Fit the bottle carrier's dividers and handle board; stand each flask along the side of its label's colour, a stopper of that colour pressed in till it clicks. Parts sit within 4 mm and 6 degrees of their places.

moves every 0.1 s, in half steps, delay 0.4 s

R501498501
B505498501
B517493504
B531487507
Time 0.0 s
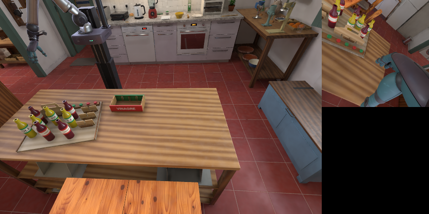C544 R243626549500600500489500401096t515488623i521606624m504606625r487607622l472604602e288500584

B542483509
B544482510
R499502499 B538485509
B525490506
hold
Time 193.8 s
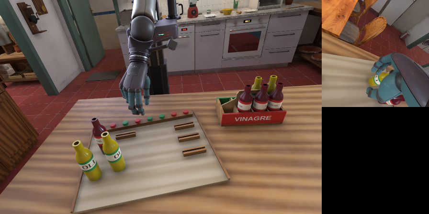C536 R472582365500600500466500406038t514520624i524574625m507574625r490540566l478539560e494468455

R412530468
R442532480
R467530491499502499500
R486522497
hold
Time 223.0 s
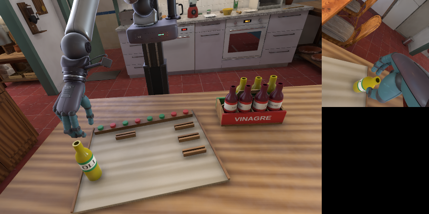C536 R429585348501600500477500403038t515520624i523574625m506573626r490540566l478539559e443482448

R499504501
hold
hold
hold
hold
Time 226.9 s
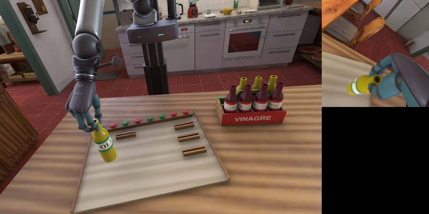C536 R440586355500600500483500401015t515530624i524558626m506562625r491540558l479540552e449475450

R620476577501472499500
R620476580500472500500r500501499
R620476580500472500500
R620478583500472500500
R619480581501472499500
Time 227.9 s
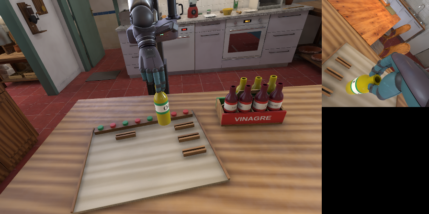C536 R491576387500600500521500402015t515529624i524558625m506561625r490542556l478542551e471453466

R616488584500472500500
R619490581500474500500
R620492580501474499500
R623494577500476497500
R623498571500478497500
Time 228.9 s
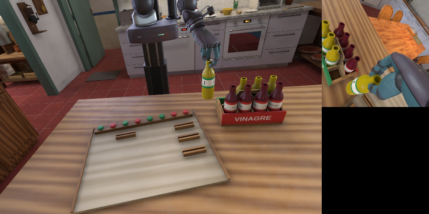C536 R542573420501600500556499417015t515529624i524558625m506561625r490542556l478542551e497447482

R523534500
R507522501
hold
hold
hold
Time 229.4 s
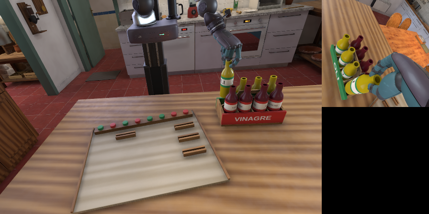C536 R562579425500600500563500422015t515529624i524558625m506561625r490542556l478542551e512454483

hold
hold
hold
R496494501
hold
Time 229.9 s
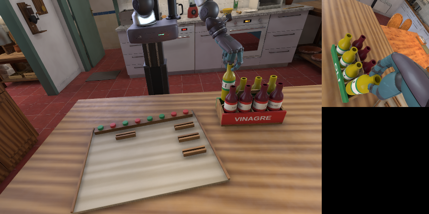C536 R564582425501600500563499422015t515529624i524558625m506561625r490542556l478542551e514456482

hold
R496496501
hold
hold
hold
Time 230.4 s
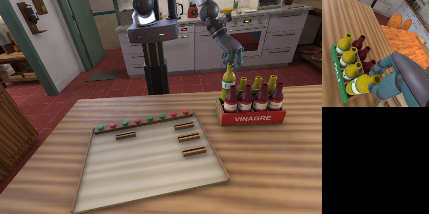C536 R563582425501600500563499422015t515529624i524558625m506561625r490542556l478542551e514456482

hold
R496496499
R496496496
R494496494
R496496496
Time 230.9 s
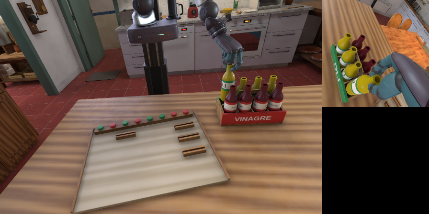C536 R563582425501600500563499422015t515529624i524558625m506561625r490542556l478542551e514456482

R496498499
R497500500
R499502501
R497504503
R497506503
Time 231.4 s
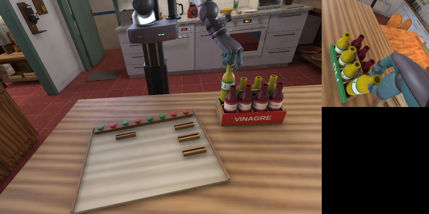C536 R563582423501600500563499422015t515529624i524558625m506561625r490542556l478542551e513456481

R497508503
R497510503
R499510501
R499508501
R499508501
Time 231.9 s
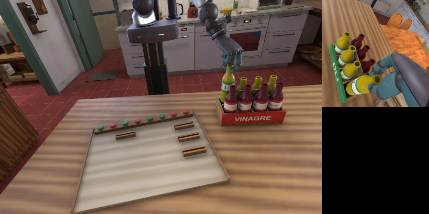C536 R563583423501600500563499422015t515529624i524558625m506561625r490542556l478542551e514457480

R497510503
R497510503
R497510503
R499508501
R497510503
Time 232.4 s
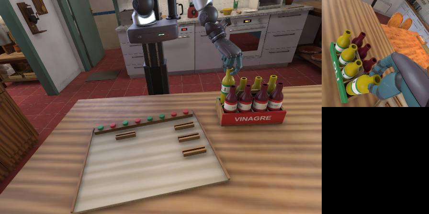C536 R563586423501600500563499422015t515529624i524558625m506561625r490542556l478542551e515459479

R497510503
R497510503
R499508501
R499508501
R499508501
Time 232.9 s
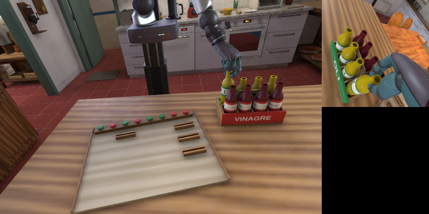C536 R563589423501600500563499422015t515529624i524558625m506561625r490542556l478542551e517460478

R497510503
R497510503
R497510503
R499508501e516512501
R499508501e517512503
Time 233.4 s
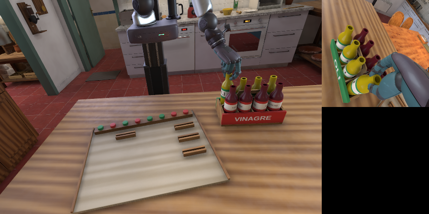C536 R563592423501600500563499422015t515529624i524558625m506561625r490542556l478542551e518462476

R500510503e514512500
R497510503
R497510503t504522492i498489496m499489495r500501500
R497508503
R497510503
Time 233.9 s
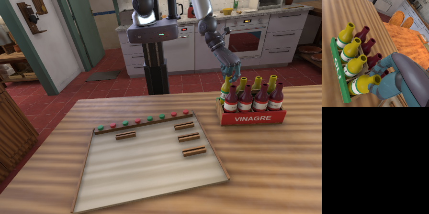C536 R563595423501600500563499422015t515529624i524558625m506561625r490542556l478542551e520464476

R499510501
R499508501
hold
hold
R497496503
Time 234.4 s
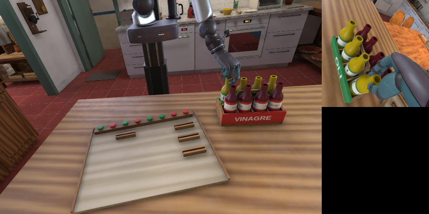C536 R563598423501600500563499422015t516530624i524558626m506561625r490543556l478542551e522467475

hold
Rt501522493i497488495
R497498503t501516495i498491497m500492497
Rt500506499i500497499m500497499
R499500501t501499500i501501500m500501500
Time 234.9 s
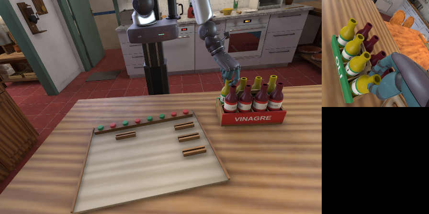C536 R563599423501600500563499422015t516530624i524558626m506561625r490543556l478542551e523468475

Rt501497500i500503500m500503500
Rt500496500i500505500m500505500
Rt499491500i499514499m500510500r500498503l500498504
R497496503t499494500i499512499m500507500r500497504l500499503
R497482503t499498500i500507500r500498506l501498506
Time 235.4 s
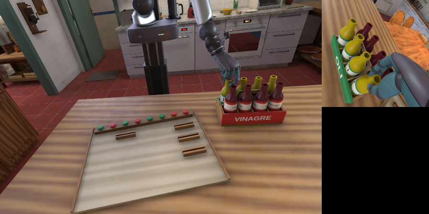C536 R563599423501600499563499422018t516528624i525560626m506562625r490543556l478542551e523468475

R496466501t500499500i500503500m500503500
R490448502r500500503l501499504
R479438499r500500502l500500502
R458444498t500499500r500500502l500500502
R436462494501502501500r500500502
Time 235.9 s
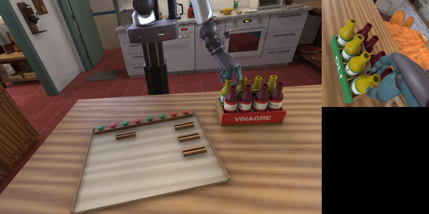C536 R563598423501600500563499422036t515521624i524573625m506571625r490540561l479540556e523468475

R411494492501504501500r500500502
R394524492501506501500
R390556496
R392578499500506500500
R400594503
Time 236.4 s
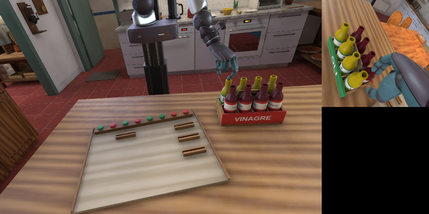C536 R555589422501600500562499422038t515520624i524574625m506574625r490540565l479539559e514459476

R404600505500506500500
R405602503
R404600502500504500500e496590429
R414594500e490588435
R426584499499502501500e488582444
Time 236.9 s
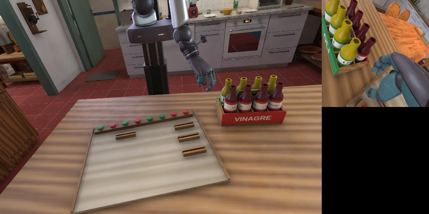C536 R534602421500600500560500420038t515520624i524574625m506574625r490540566l479539560e507464465

R453568499499502501500e486568456
R472552501e497554472
R487530502e503534486
Re503516494
hold
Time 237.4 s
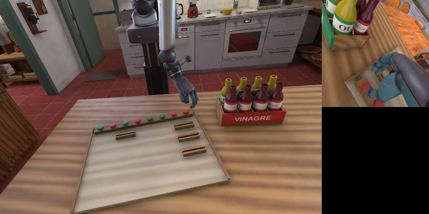C536 R516622421500600500558500418038t515520624i524574625m506574625r490540566l479539560e505482450

R499500501
hold
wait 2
R499508501
R499518504500500497500t500505500i500496500m500495500
R499522504
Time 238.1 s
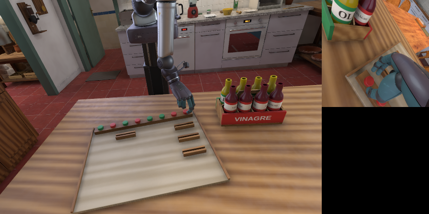C536 R514628421499600500557500418038t515520624i524574625m506574625r490540566l479539560e505489447

R497520503i500496500m500495500
R499512501500500500500t499504500i500496500m500495500
Rt499504500i500496500m500495500
Rt500504500i500496500m500495500
Rt500504500i500496500m500495500
Rt500499500i500496500m501500500
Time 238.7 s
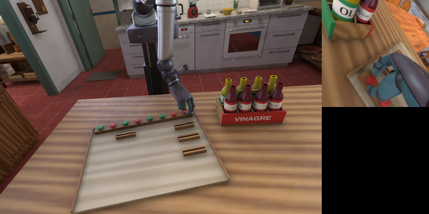C536 R514631421501600500557500418030t516524624i524570625m506569625r490540566l479539560e505492445

Rt500499500i500496500
Ri500495500
Rt501507499i500499500m500496499
Rt501515497i499497499m499493498r500500497l500500498
R497496503t502520495i499494498m499491497l501500497
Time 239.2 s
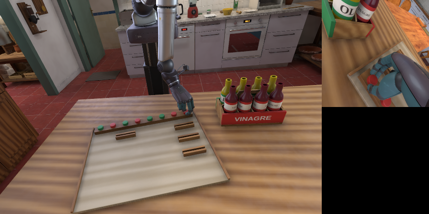C536 R514632421500600500557500418021t515527625i524564625m506564626r490540566l479539560e505493445

R499484501t501517495i499493497
R501464501t501517495i499491497m500491497r500500497l501501497
R511436500
R527412498m500490496r500500497l500500498
R551396496500498500500r500500497l500500498
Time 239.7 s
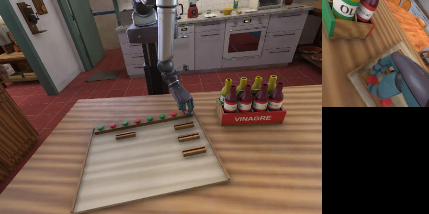C536 R514632421500600500557500418019t515529625i524563626m506563625r490540564l479539558e505493445

R571390496500496500500
R586390494500494500500i498492498r500501497l500501498
R596394493500494500500
R603398491500494500500
R607402490499494499500r499501499l500501499
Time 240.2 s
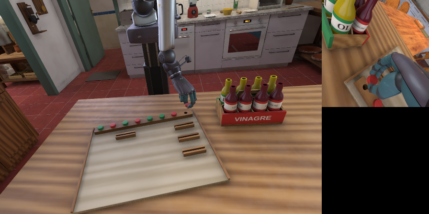C536 R518619420500600500557500418018t515529625i524562625m507563625r491540560l479540554e504480451

R612406488499492499500
R616412487499492499500
R621424484500492500500r500501499l500501499
R626438482501490499500
R633456478499490499500
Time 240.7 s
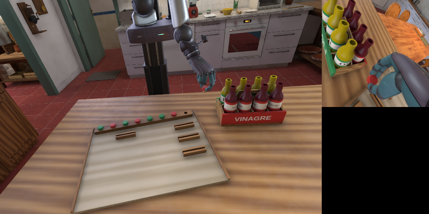C536 R538597418500600500561500420018t515529625i524562626m507563625r490541557l479541552e506463465

R635472475499490499500
R640488473499490499500
R640498473499490499500
R637504473499492499500t501518494r500501500
R632508475499492499500t501517495
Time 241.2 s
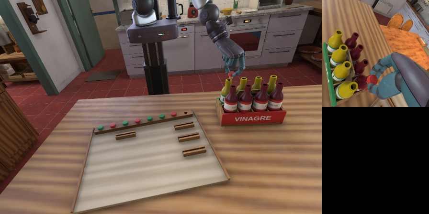C536 R564583414501600500566500425018t515529625i524562626m507563625r490542556l478542551e509459472

R616512478499494499500t501519494i498491497m499490496e551578479
R594518483t501518495
R561524489499498499500t501520494i498490497m499489496
R534528497t502522492i499489496m500488495
R514520500t501517495i499492497m500491496
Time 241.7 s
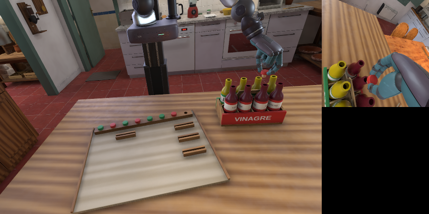C536 R594582408501600500571499429018t515530625i524562626m507563625r490543556l478542551e521471469

hold
R499502501
hold
hold
hold
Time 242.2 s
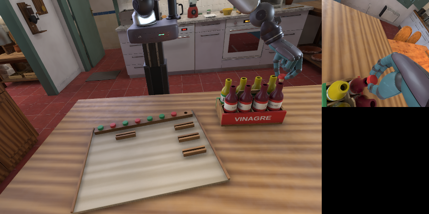C536 R607587405501600499572499431018t515529625i524562625m507563625r490543556l478542551e528483467

hold
R496500501
hold
R497502503
R499504501
R499506501
R499508501
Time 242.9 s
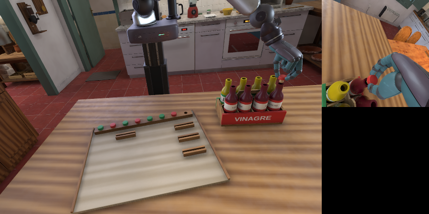C536 R607588405501600499572498431018t515529625i524562625m506563625r490543556l478542551e528483467

R497510503
R497510503
R497510503
R497512503
R497512503
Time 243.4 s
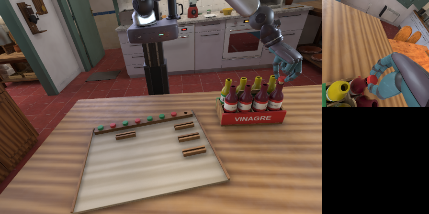C536 R607589405501600499572499431018t515529625i524562625m506563625r490543556l478542551e529484466

R497512503
R497510503
R497510503
R496512504t500518494
R496516504t501520493i498491497m499489496
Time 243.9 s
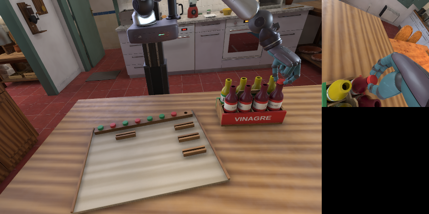C536 R607592405501600499572498431018t515529625i524562625m506563625r490543556l478542551e529486466

R494520506t501522493i498490497
R494524506t502523492i498489496m499488495
R492528506
R492532506t502523492
R492534506
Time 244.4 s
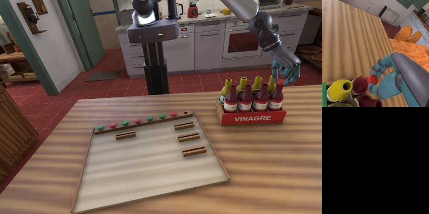C536 R607593405502600499572498431018t515529624i523562625m506562625r490543556l478542551e530487466

hold
R499500501500500500500
R497498500501500501500
hold
hold
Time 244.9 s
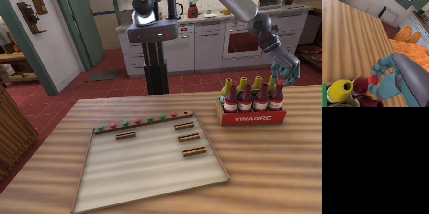C536 R607594405503600498572497431017t514529624i523561624m505562624r490543556l478542551e530487466

hold
hold
R496498504501500501500t502519494i499492498m500491497
R494496503t501507498i500497499m500496499
R494494503t500499500i500501500m500501500
Rt500497500i500503500m500503500
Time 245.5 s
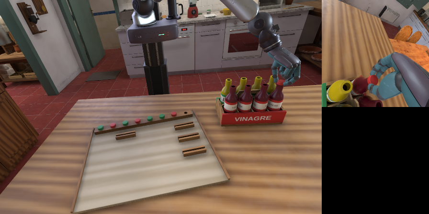C536 R608593405502600499572498431017t514529624i523561625m505562625r490543556l478542551e530487466

R497496503t500495500i500505500m500505500
R499494501t500499500i500502500m500502500r500499502l500499501
R497482503t500494500i500507500m500507500
R492466503i500507500m501507500r500500504l501498504
R475450506r500499504l500499503
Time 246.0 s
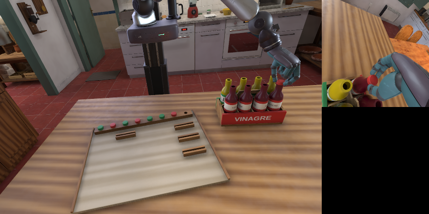C536 R607593405501600499572499431023t515527624i524564625m505565625r490543556l478542551e529486466

R452446509500502500500l501498505
R421448513500504500500l500499504
R393458516500508500500r500498504l501499504
R372472518500510500500l500500502
R360484521500510500500l500500502
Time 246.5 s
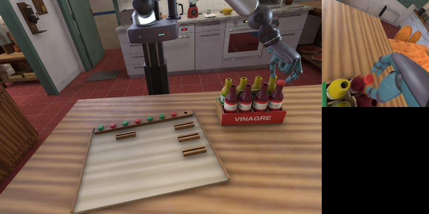C536 R605588406501600499572499431037t514521624i524573625m506573625r490542560l478540554e528483466

R358496521501512501500r500500502l500500501
R358506521501512501500
R358516521501514501500
R359526520501514501500
R362536520501514501500
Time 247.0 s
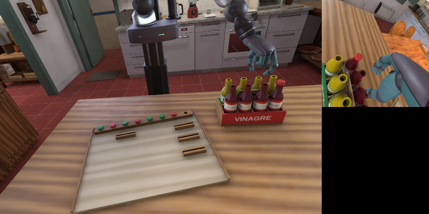C536 R582581409501600499568498426038t514520624i524573625m506573625r490540565l478539559e517467470

R365546519501514501500
R369554518501512501500
R372562518501512501500
R374570518501512501500
R379576516500512500500e491542449
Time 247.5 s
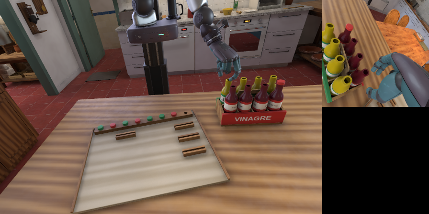C536 R553586412501600500560499420038t514520624i524573625m506573625r490540566l478539560e508459471

R381580516500510500500
R384584516500510500500
R389588515501510501500
R393592516
R404588513499506501500
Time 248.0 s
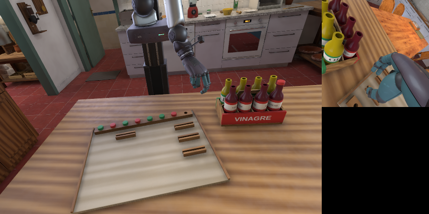C536 R526600415500600500553500415038t514520624i524573625m506573625r490540566l478539560e502463463

R418582513
R444566510500504500500
R466552506500502500500
R484530502
hold
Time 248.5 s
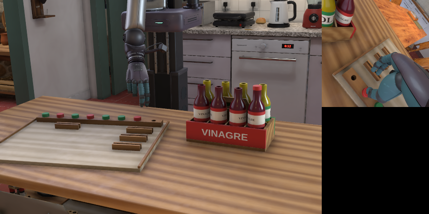C517 R479607628500600501510501400038t514520624i524573625m506573625r490540566l478539560e485467660

R499504504
hold
hold
hold
R499510502
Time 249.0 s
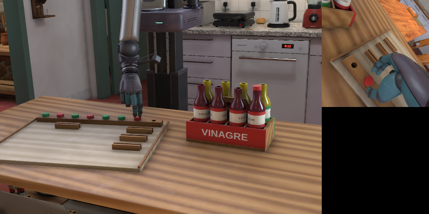C517 R474616631500600501509501400038t514520624i524573625m506573625r490540566l478539560e481477655

R500520500t501505500i500496500m500495500
R502524501498500499500
R501522503m500495500
Rt500504500i500496500m500495500
R499506504m500495500
Rt500503500i500496500m500495500
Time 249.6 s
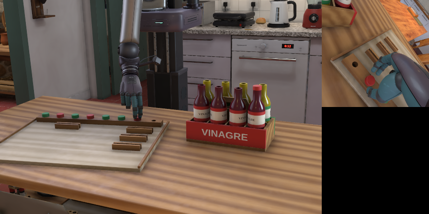C517 R474618631500600501508501400034t515522624i524571625m506571625r490540566l478539560e481479655

Rt500504500i500496500m500495500
Rm500495500
Rt500499500i500496500m500501500
Ri500496501m500501500
Ri500496500
